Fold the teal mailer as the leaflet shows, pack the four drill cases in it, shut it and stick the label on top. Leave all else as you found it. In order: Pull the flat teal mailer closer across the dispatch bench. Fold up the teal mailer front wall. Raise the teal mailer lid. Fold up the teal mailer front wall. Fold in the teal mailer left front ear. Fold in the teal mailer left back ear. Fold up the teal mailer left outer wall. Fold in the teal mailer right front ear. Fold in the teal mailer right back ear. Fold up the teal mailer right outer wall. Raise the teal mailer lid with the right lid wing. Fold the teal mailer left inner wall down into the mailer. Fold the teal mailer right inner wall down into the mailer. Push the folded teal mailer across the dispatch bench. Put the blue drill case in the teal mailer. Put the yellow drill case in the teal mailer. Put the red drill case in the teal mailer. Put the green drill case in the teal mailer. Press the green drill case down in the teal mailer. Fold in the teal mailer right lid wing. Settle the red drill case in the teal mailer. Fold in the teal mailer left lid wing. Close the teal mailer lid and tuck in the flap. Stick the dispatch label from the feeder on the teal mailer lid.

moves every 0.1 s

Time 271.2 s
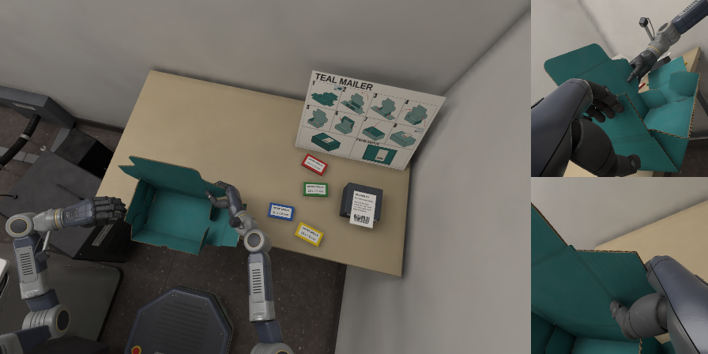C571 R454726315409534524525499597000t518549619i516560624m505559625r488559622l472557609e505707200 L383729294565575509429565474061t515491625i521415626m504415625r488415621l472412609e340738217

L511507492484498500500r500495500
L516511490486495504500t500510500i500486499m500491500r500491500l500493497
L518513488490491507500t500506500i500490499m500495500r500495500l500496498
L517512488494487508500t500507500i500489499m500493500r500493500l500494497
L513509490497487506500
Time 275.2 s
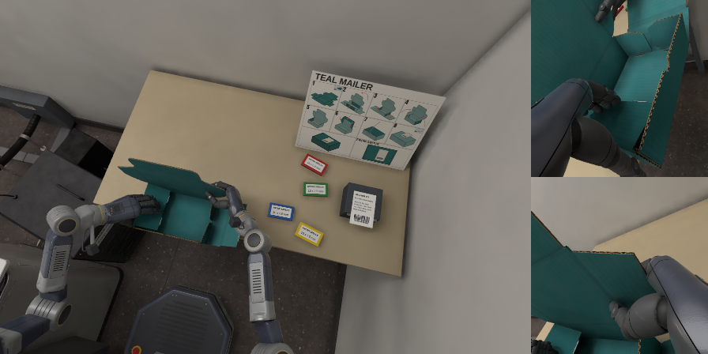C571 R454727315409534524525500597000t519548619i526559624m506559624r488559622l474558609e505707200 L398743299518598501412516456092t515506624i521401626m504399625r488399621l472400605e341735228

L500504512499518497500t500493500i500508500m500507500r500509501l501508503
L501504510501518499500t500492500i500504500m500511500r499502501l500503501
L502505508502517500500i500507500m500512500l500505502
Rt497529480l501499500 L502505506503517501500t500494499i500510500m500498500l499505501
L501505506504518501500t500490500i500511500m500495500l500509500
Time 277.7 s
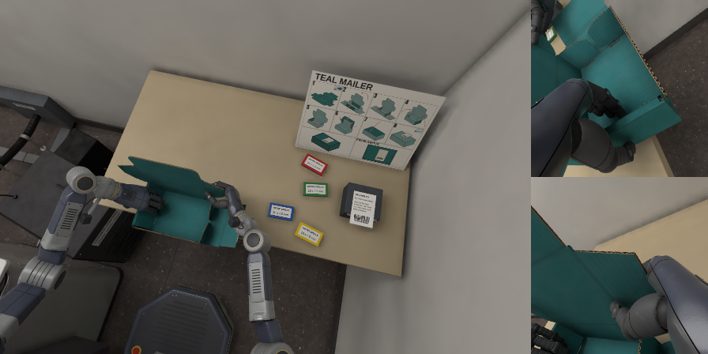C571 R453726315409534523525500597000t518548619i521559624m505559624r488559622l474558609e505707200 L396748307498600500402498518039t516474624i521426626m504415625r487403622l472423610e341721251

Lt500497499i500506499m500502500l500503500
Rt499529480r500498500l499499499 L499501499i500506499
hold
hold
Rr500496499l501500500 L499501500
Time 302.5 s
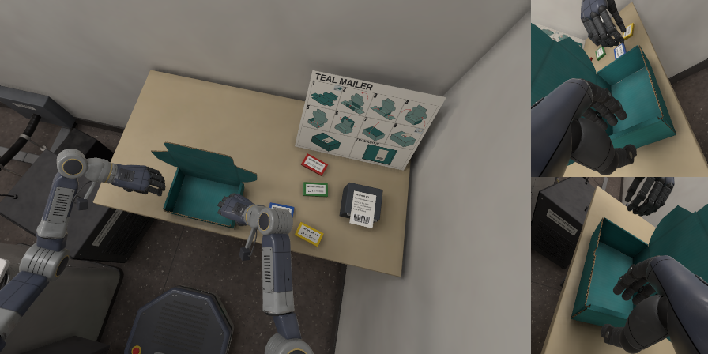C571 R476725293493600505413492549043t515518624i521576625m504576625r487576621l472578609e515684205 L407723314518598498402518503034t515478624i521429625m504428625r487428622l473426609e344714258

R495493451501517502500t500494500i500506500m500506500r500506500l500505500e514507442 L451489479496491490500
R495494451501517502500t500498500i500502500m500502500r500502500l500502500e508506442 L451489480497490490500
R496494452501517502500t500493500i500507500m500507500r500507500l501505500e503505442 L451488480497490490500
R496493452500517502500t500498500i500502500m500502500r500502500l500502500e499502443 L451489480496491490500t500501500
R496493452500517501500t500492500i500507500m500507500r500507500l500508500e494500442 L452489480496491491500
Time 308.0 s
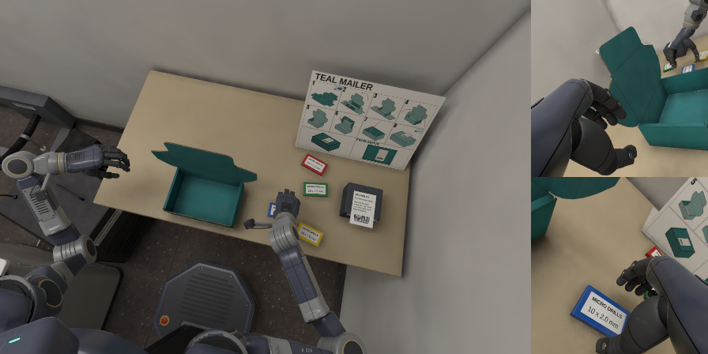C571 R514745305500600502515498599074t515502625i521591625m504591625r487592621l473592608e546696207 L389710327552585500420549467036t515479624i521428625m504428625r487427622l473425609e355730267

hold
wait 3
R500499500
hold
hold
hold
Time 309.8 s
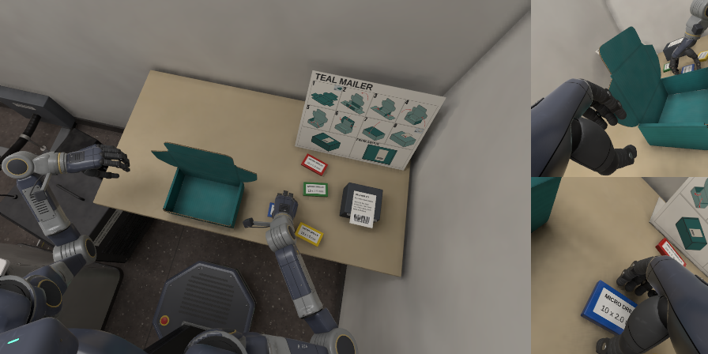C571 R513754307500600502518498598074t514502624i521591625m504591625r487592621l473592608e543702208 L389710327552585500420549467036t515479624i521428625m504428625r487427622l473425609e355730267

Rt501512500i500488500m500488500r500487500l500488501
Ri500488500m500488500r500487500l500489500
Rt501513500i500488500m500488500r500488500l499492499
Rt500512500i500488500m500488500r500488500l499491499
Rt500512500i500495500m500495500r500495500l500495500
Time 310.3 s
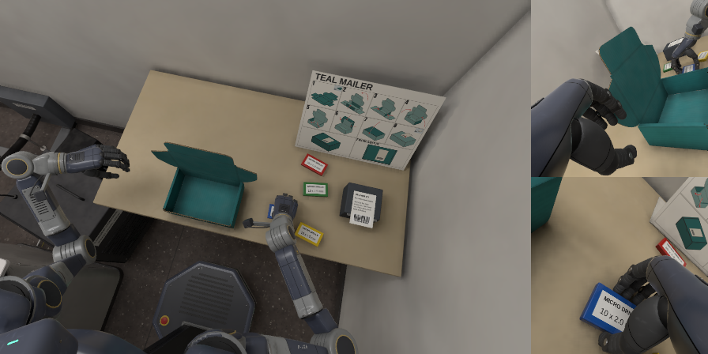C571 R513754306500600502518498598050t515509624i521574626m504574625r487574621l472576609e543702208 L389710327552585500420549467036t515479624i521428625m504428625r487427622l473425609e355730267

Rt500501500m499500500r501500500l500494500
Rt501507500i500498500m500500499r501500500
Rt501513499i500495499m500498499r500499500
Rt501517499i500493499m500496499
R500501499r500498500
R500495499t501518498i499492498m500495499l500498500
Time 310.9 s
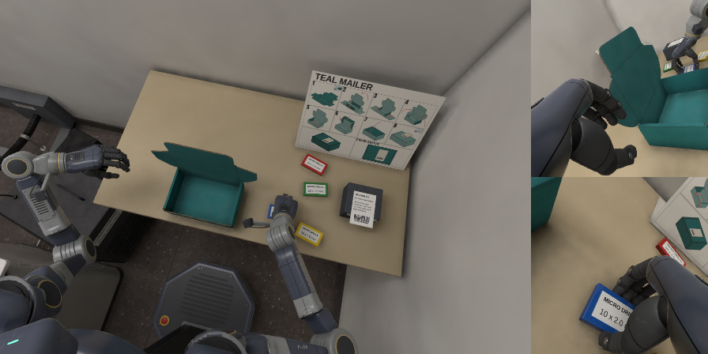C571 R513754306500600502518498598048t515510624i521573626m504573625r488574622l472570609e543702208 L389710327552585500420549467036t515479624i521428625m504428625r487427622l473425609e355730267

R501485500i499491498e504492501
R500472499m500494499r500497499e508485504
R499462498501500499500t500516498e509482506
R499457499e510480508
R499459499e509479509
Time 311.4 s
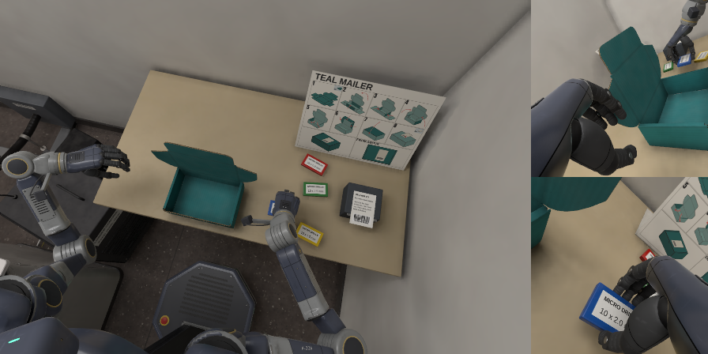C571 R513738306501600503519497598047t515511624i521573625m504573625r487573621l473568609e547695210 L389710327552585500420549467036t515479624i521428625m504428625r487427622l473425609e355730267

R499475499
hold
R500499499
hold
R497499498
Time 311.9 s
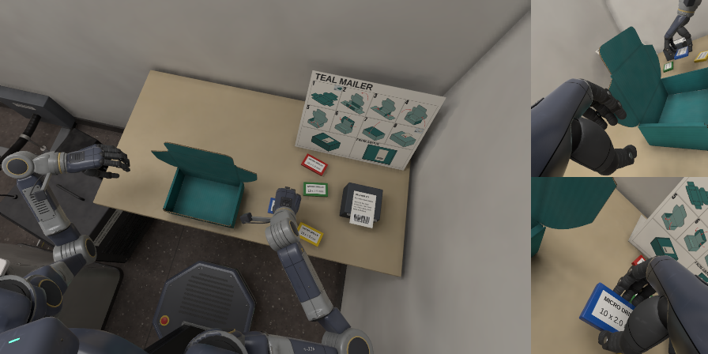C571 R513732306501600503518497598047t515511624i521573625m504573625r487573621l473568609e548691211 L389710327552585500420549467036t515479624i521428625m504428625r487427622l473425609e355730267

R478495492499497499500t499517498
R458490486498494499500
R449489486498494499500e500497528
R448491489499494499500e496497537
R447493495499495500500e491500546
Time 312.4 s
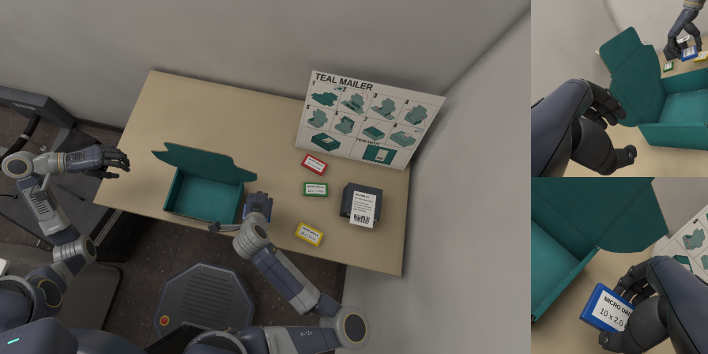C571 R489728301502600501509499600047t515511624i521573625m504573625r487573621l472568609e547691223 L389710327552585500420549467036t515479624i521428625m504428625r487427622l473425609e355730267

R447495502499496501500e485503553
R448498508e478503557
R449500513500500501500t498517498e471503557
R449501516500503501500e464502556
R449502518500505501500e458501553
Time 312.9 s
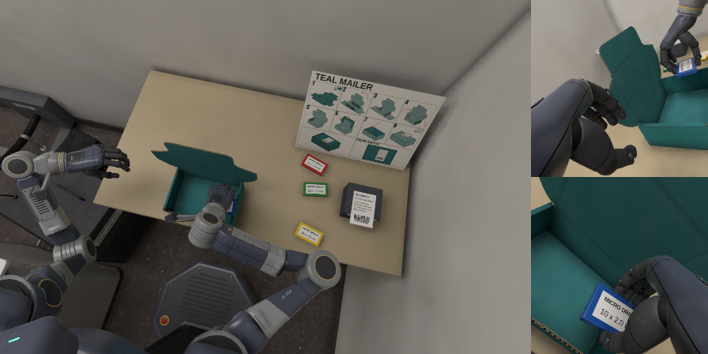C571 R460728308501600499509501600047t514511624i521573625m504573625r487573621l472568609e533692254 L389710327552585500419549467036t515479624i521428625m504428625r487427622l473425609e355730267

R450503519501507501500
R452505518502508500500
R459514516503507500500
R468525513502506500500e467508516
R480534510e479510506
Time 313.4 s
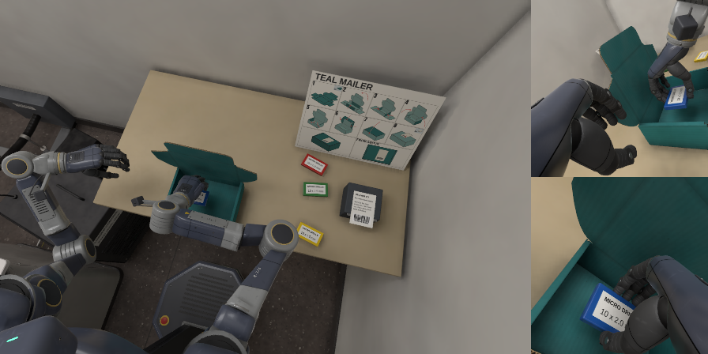C571 R438736317501600502522498598047t514511624i521573625m504573625r487573621l472568609e509695273 L388710327552585500420549467036t515479624i521428625m504428625r487427622l473425609e355730267

R488537507e488513499
R494532503e494513496
R498525501e497511495
R500520500501500500500e499508495
R501517499t500513499i500493499m500496499r500498500e500506496
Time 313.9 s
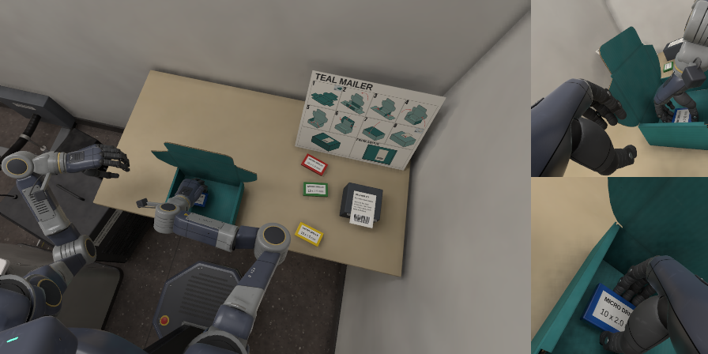C571 R435752319501600502522498598047t514511624i521573625m503573625r487573621l472568609e505701271 L389710327552585500420549467036t515479624i521428625m504428625r487427622l473425609e355730267

R501510498t500504500i500498500m500499500r500499500
R501503499t500499500i500501500m500501500r500501500l500501500
Rt500498500i500502500m500502500r500502500l500503500
Rt500497500i500503500m500503500r500503500l500504500
Rt500495500i500504500m500504500r500504500l500505500
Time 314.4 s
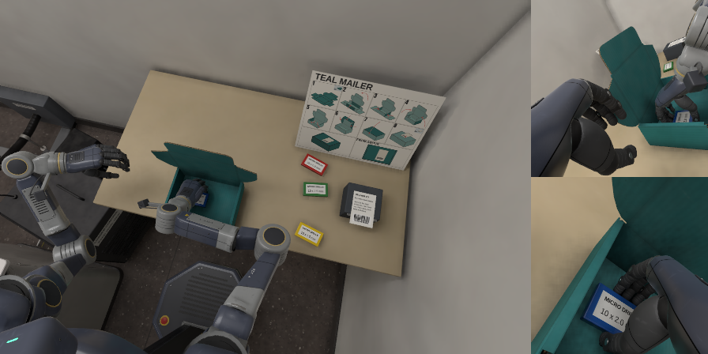C571 R435753320501600502522498597052t514509624i521576626m503576626r487576622l473572609e505702271 L389710327552585500420549467036t515479624i521428625m504428625r487427622l473425609e355730267

Rt501489500i500513500m500513500r500513500l500518500
Rt501488500l500518500
R500501497t501488500
R500485496t501492499m501502499
R500462496
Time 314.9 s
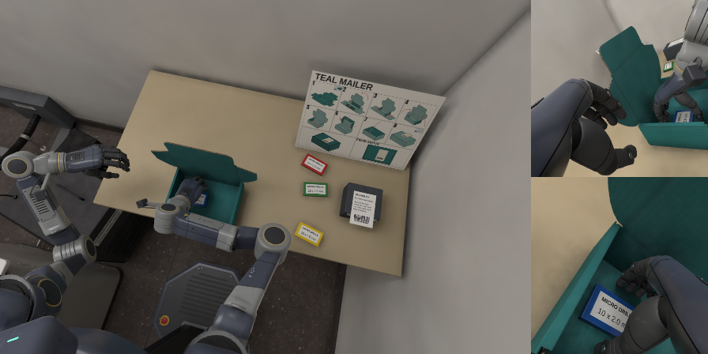C571 R435749319501600502522498597076t515497624i521588626m504588625r487588622l473589609e505701271 L389710327552585500420549467036t515479624i521428625m504428625r487427622l473425609e355730267

R504449495t500504500e504479510
R508449491t500508501e508478508
R521461485e519486498
R536477477t500501500i500501500e533495485
R546488475500501500500t500504500i500498500m500499500e541500474
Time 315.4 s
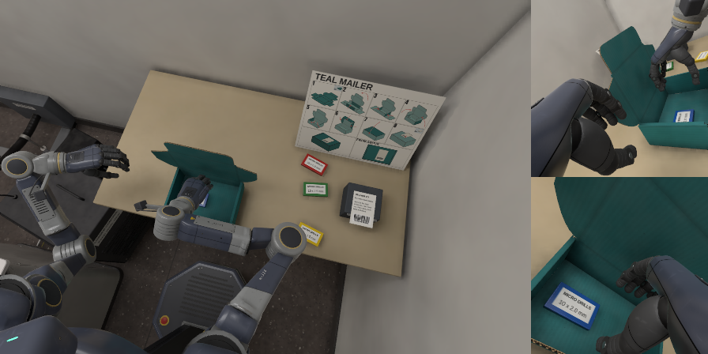C571 R444729313501600503522497597070t515504625i521589626m504588625r487589622l473589609e514693271 L388710327552585500420550467036t515479624i521428625m504428625r487427622l473425609e355730267

R550493477500502500500t499500500i500501500m500500501r500501500l500502499e543501467
R551496481499503500500t500501500i500501500e541501463
R552498485499504500500t500499500m500501500l499503499e538501458
R552499487500505499500e537500453
R552499487500505499500m500501500r500501500e532498450
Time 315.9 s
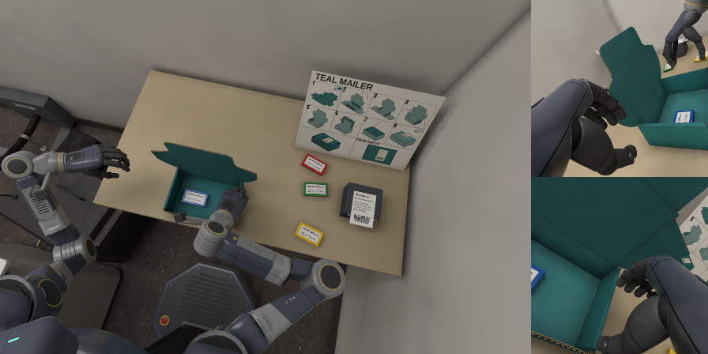C571 R475727303501600503529497596070t515505625i521589626m504589625r487589622l473590609e536694249 L389710327552585500420549467036t515479624i521428625m504428625r487427622l473425609e355730267

R552499487499505500500e528498446
R552500486499504500500t500499500i500501500m500501500l500502499e523497443
R552501487500504500500e517496441
R552502487500505500500t500499500m500501500r500501500l500503499e511496442
R552503487500505500500e505496444
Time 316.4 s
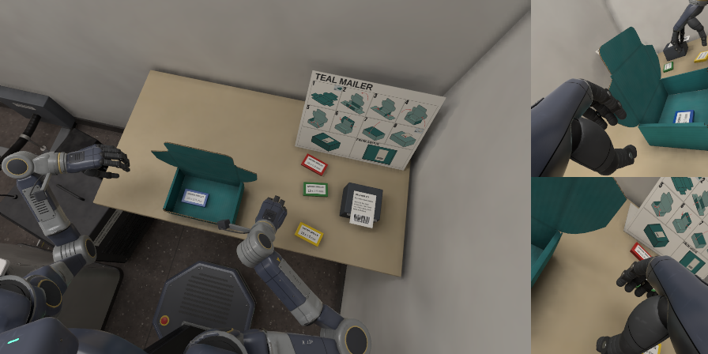C571 R504727295501600502537498593072t515504625i521590626m504590625r487591622l473591609e548692216 L389710327552585500420549467036t515479624i521428625m504428625r487427622l473425609e355729267

R551505487500505499500t500499500i500501500m500501500r500501500e501496449
R551505487500505499500e498495453
R552505487500505500500t500499500e494497457
R548510488500504500500e492499464
R541517489501504500500e491501471
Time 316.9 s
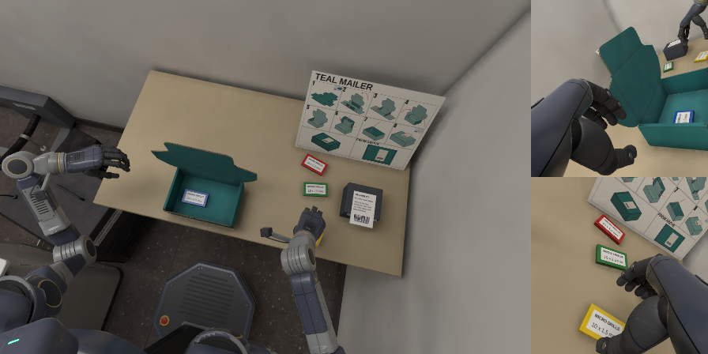C571 R532732289501600502545498589073t515503625i521591626m504591625r487591622l473593608e545690191 L389710327552585500420549467036t515479624i521428625m504428625r487427622l473425609e355730267

R527528492e489510483
R511537497e489519492
R501528499
R499511499
hold
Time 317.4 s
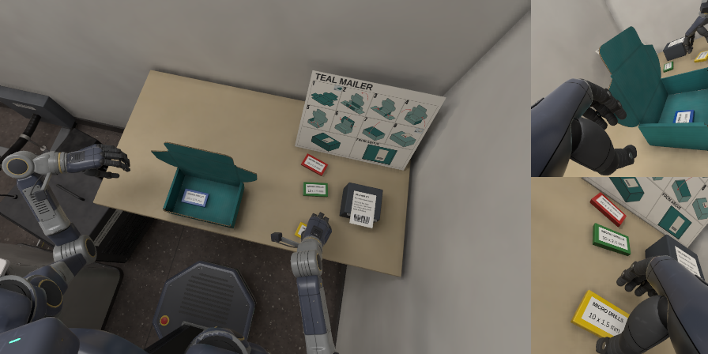C571 R537745288501600503546497589073t515503625i521591626m504591625r487591622l473593608e541696185 L389710327552585500419549467036t515479624i521428625m504428625r487427622l473425609e355730267

hold
R499510499500501500500
R500521499
R501522499
R500518499
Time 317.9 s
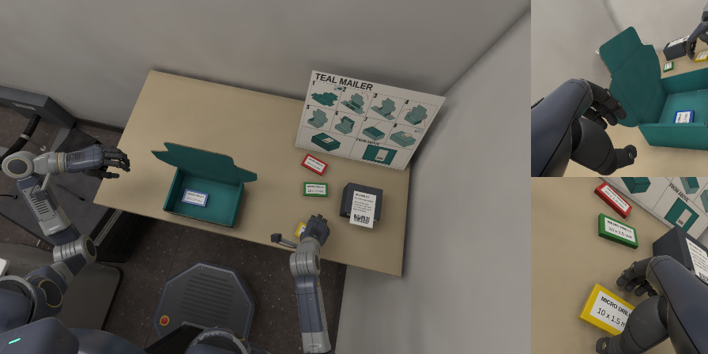C571 R537753287501600502547498588073t515503625i521591626m504591625r487591622l473593608e539700185 L389710327552585500420549467036t515479624i521428625m504428625r487427622l473425609e355730267

R500511498
hold
hold
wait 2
Rt500503500i500497500m500496500r500496500l500496501
Rt500511500i500490500m500488500r500488500l500488501
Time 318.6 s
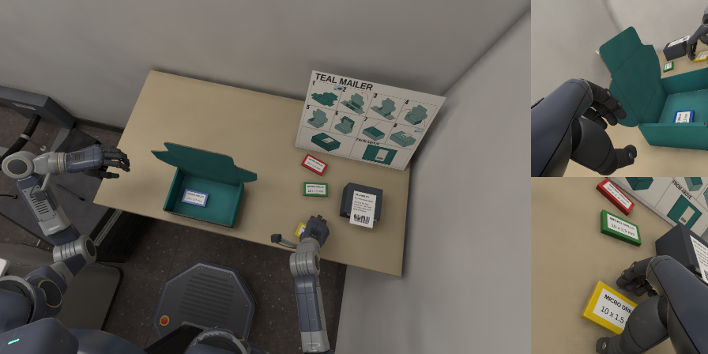C571 R537754287501600502547498588072t515503625i521590626m504590625r487590622l473591608e538701185 L389710327552585500420549467036t515479624i521428625m504428625r487427622l473425609e355730267

R500502499i500489500m500488500r500488500l500488501
Rt500512500i500489500m500488500r500488500l499488500
Rt501511500i500489500m500488500r500488500l499489500
Rt501511500i500489500m500495500r500495500l500496500
Rt501500500i500493500r500495500l500496500
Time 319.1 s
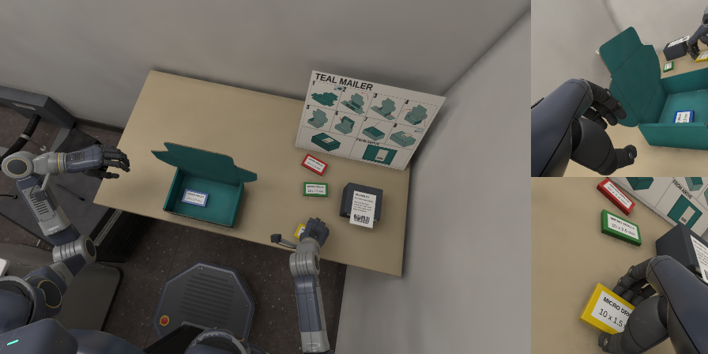C571 R537754287501600502547498588049t515509625i521573626m504573626r487572622l472573609e538701185 L389710327552585500420549467036t515479624i521428625m504428625r487427622l473425609e355730267

Rt501504500i500499499m500498499r500499500l500496500
Rt501511500i500497499m500496499r501498499
Rt501517499i500494499m500495499r501498499
R500501498i500494499m500496499
R500495499t501518498i500493498m500495499r500499500l500498500
